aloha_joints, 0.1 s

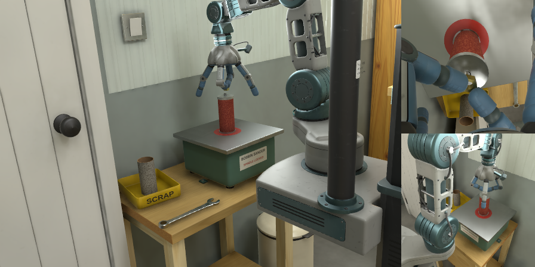R joints 37 -42 1 106 0 74 -117, 513 -68 288, -1 0 -100, -53 85 0, 8, tips 0 -14 128, 98 0 156, 0 14 127, -98 0 156. Torso joints 541. Camera -452 820 566, 75 -59 -30, -64 -77 -8
[0.642, -0.739, 0.011, 1.842, 0.004, 1.298, -2.036, 0.05, 0.000, -0.014, 0.128, 0.098, 0.000, 0.156, 0.000, 0.014, 0.127, -0.098, 0.000, 0.156, 0.541]

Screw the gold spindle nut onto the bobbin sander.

[0.640, -0.741, 0.021, 1.842, 0.000, 1.281, -2.052, 0.00, 0.000, -0.011, 0.125, 0.098, 0.000, 0.156, 0.000, 0.010, 0.124, -0.098, 0.000, 0.156, 0.541]
